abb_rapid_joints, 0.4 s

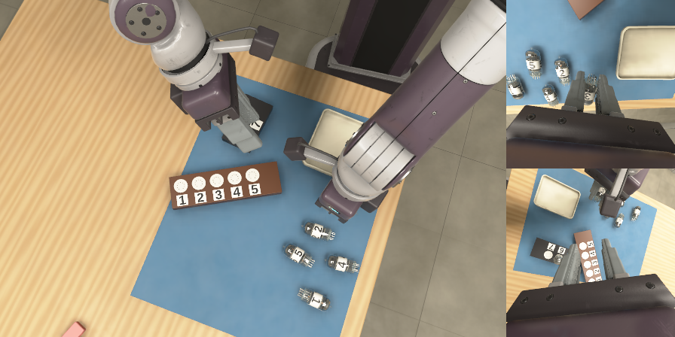R joints 23 30 31 84 44 47 9, 478 -247 180, 15 49 -86, 89 31 33, 36. L joints -32 73 2 62 3 40 98, 510 -100 53, 1 -5 -100, -93 36 -3, 21. Torso joints 826. Camera 690 -184 756, -27 -7 -96, -24 97 -1
T_ROB_R: MoveAbsJ [23.5,30.3,31.4,84.4,44.0,47.0,9.0], vmax, fine, tool0;
T_ROB_R: g_MoveTo 35.6;
T_ROB_L: MoveAbsJ [-31.9,72.7,2.1,62.4,3.2,40.5,98.2], vmax, fine, tool0;
T_ROB_L: g_MoveTo 20.9;
Set_torso [825.6];

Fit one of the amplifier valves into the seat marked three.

T_ROB_R: MoveAbsJ [22.2,29.1,33.0,85.3,49.1,47.4,5.3], vmax, fine, tool0;
T_ROB_L: MoveAbsJ [-29.0,63.2,8.7,71.8,21.2,28.0,42.4], vmax, fine, tool0;
T_ROB_L: g_MoveTo 14.9;
